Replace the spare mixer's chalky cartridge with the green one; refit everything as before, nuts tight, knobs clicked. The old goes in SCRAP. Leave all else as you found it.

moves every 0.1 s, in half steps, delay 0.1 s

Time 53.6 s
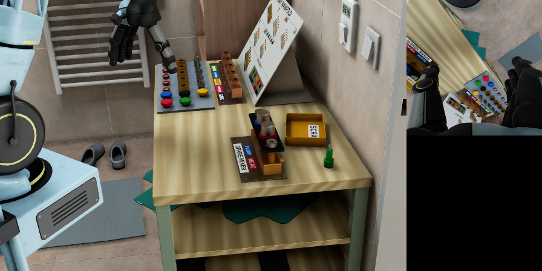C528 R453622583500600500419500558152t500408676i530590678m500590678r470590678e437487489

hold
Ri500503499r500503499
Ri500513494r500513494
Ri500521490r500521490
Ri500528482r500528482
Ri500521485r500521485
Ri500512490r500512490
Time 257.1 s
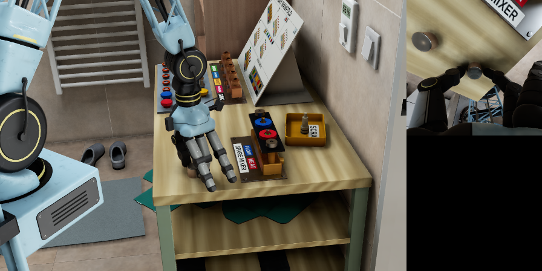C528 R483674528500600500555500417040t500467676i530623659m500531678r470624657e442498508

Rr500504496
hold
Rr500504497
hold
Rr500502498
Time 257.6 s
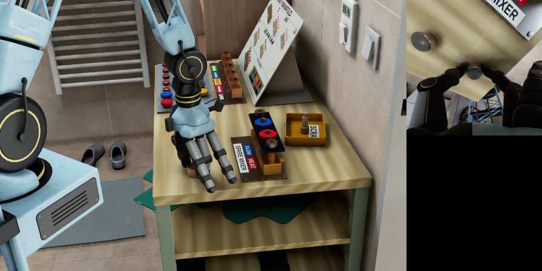C528 R483674528500600500555500417041t500466676i530623659m500531678r470623659e442498508

hold
Rt500501500i500502498m500499500
Rt500504500m500495500
hold
Rt500504500i500502498m500495500
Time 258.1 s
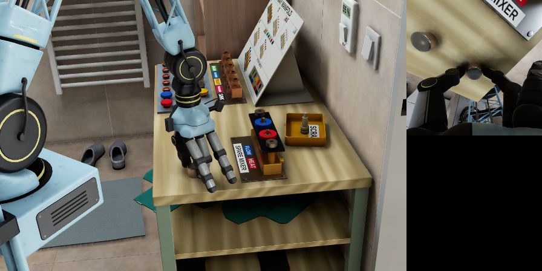C528 R483674528500600500555500417038t500468676i530622659m500529678r470625657e442498508

Rt500504500m500495500
Rt500504500m500495500
Rt500499500m500499500
Rt500511496i500501499m500481493r500496503
Rt500524490i500498502m500463482r500493506
R500498500t500534485i500494505m500452472r500493506
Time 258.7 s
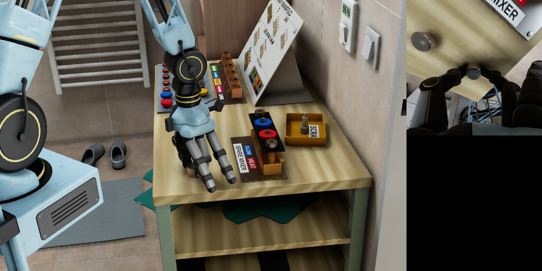C528 R483674528500600500555500417029t500471675i530621660m500523678r470623658e442498508

R501492498i500492506r500492506
R504472500500498500500i500491507m500453473r500492506
R514448502500492500500i500493505r500492506
R546418510500470500500i500493505r500492505
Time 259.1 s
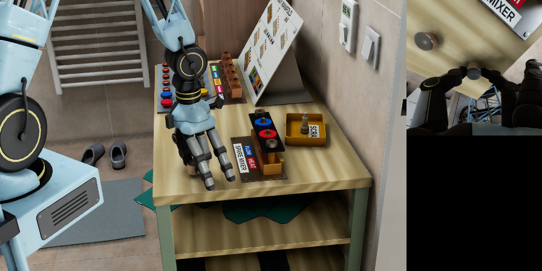C528 R484670528500600500556500417026t500473675i530613667m500523677r470614665e441496507

R582400516500448500500i500496503r500492505
R618400522500428500500i500496502r500492505
R636414525500416500500i500499500r500492505
R643446526498412499500r500492505
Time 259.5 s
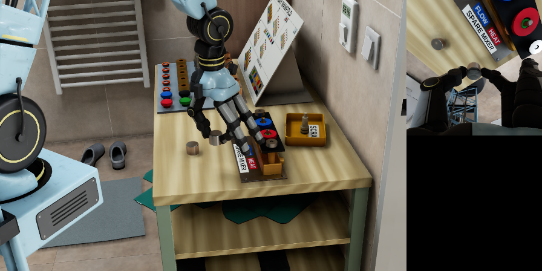C528 R502651532500600501584500446026t500473675i530606671m500523677r470605671e438490496

R637476524498416499500
R606498520500434500500
R572506514503456499500
R538508507503474499500
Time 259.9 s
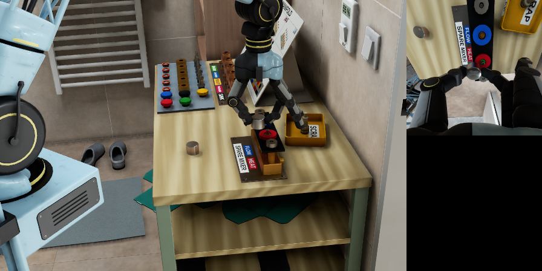C528 R527646536499600500600501497026t500473675i530602674m500523677r470598675e453496495

R520506504501486498500
R510504502501494498500
R503500503
R499500502
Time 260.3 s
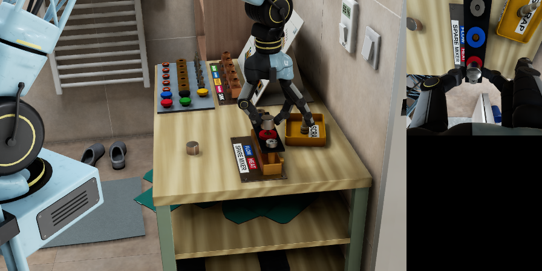C528 R531647537500600500600500507026t500473675i530602674m500523677r470598676e458498495

hold
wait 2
R500502500
R502504501
R502510501
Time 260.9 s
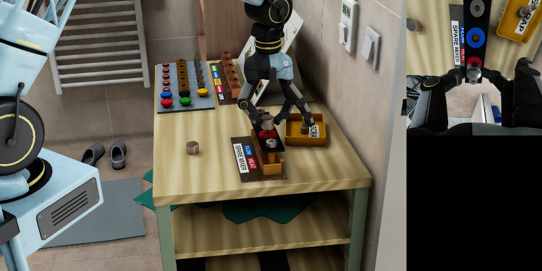C528 R531647537500600501600500506026t500473675i530602674m500523677r470598676e458498495

R500514500
R500516500
R500512500
R500506500
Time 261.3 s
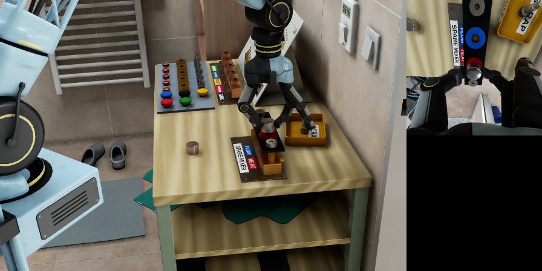C528 R531650537500600501600500506026t500473675i530602674m500523677r470598676e459499496

hold
hold
R500506500
R500512500
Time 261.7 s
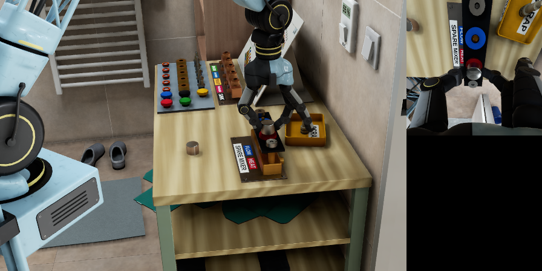C528 R531651537500600501600500506026t500473675i530602674m500523677r470598676e460500496

R500516500
R501518498
R501524498
R501526498
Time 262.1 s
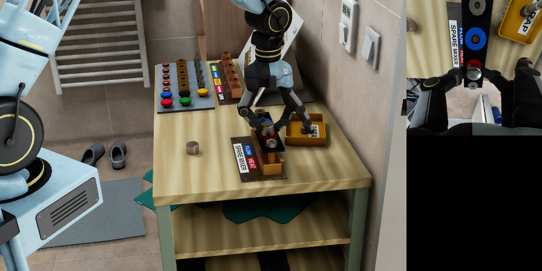C528 R531652537500600501600500506026t500473674i530602674m500523677r470598676e460500497

R501526498
R501526498
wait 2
R501516498
R501506498
R501500498
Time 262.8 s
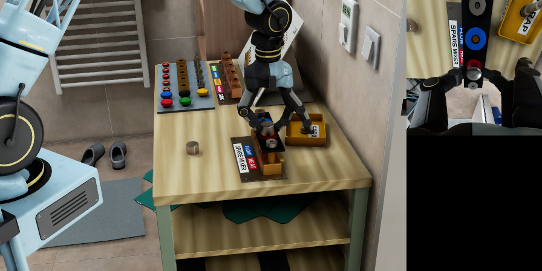C528 R531652537500600501600500506026t500474674i530602674m500523677r470598676e460500496

R501496498
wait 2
R501498498t500517494i500503498m500474489
R501500498t500501500i500501500m500499500
Rt500499500m500500501
Rm500501500
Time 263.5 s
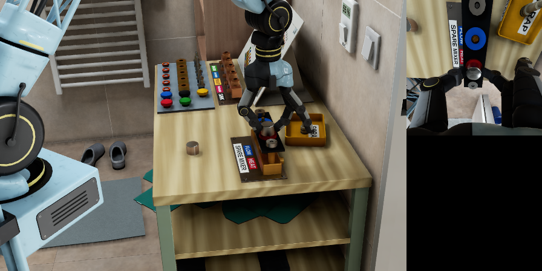C528 R531652537500600501600500506028t500472675i530601675m500523677r470598676e460500496

Rt500500499
Rt500499499m500501499r500502499
Rt500495500i500505497m500506500r500506497
R500496500t500493501i500513491m500508500r500514491
R500482500t500493501i500515489r500519488
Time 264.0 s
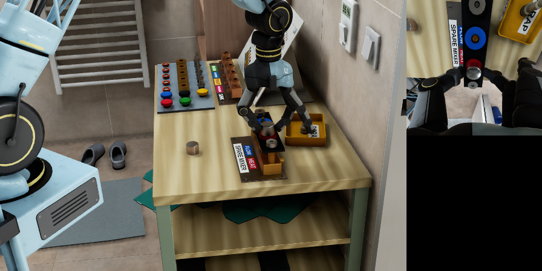C528 R531652537500600501600500506034t500469675i530603674m500526677r470600675e460500496

R497464501500498500500t500497501i500510492r500517488
R484456507500490500500t500500501i500511491r500514490
R464458513500478500500i500509493r500508493
R430474528500458500500t500501500i500508494r500505495
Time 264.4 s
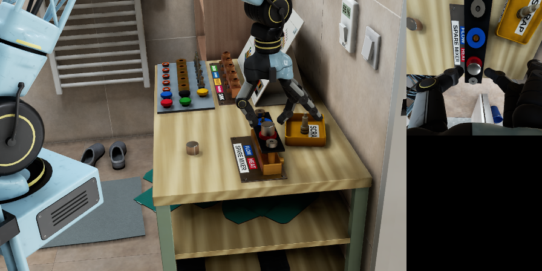C528 R530646537500600501600500509046t500464676i530617663m500533678r470619662e457497494

R400494539498440499500r500503497
R374524550498424499500r500503497
R361550555499416502500r500503497e483496510
R363576554499418502500r500503497e500512526
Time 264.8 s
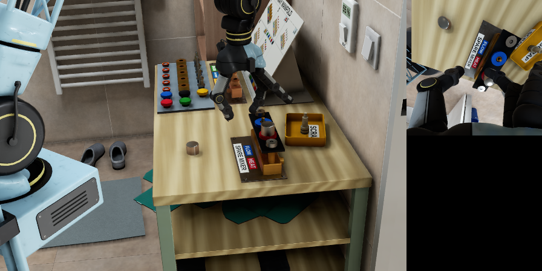C528 R511645545501600500588499547045t500465676i530624658m500533678r470621661e449493492

R377588547500426500500i500501499r500503497e509524542
R409576536500446500500r500503497e510526543
R442552522501466503500e509520532
R470528509501482503500i500502498r500503497e508512518
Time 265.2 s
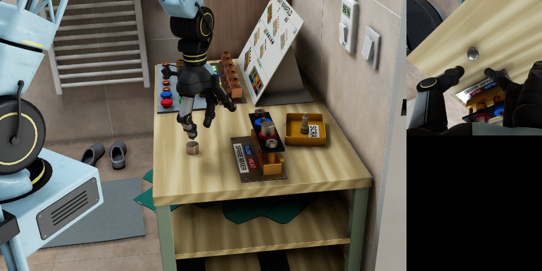C528 R486660555501600499553500585045t500465676i530623658m500533678r470618662e449496500

R485516505502490501500r500503497
R494508504
Rr500505496
R500500500499500502500
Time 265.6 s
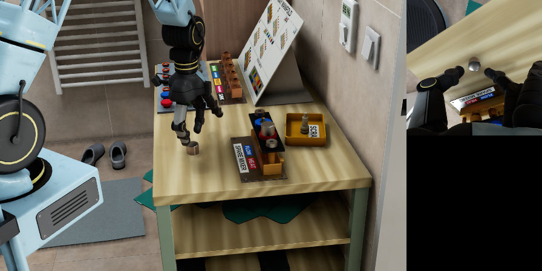C528 R482665557500600500544500590045t500465676i530623659m500533678r470616665e450498503

hold
R500500500500500500500r500505496
Rr500504496
hold
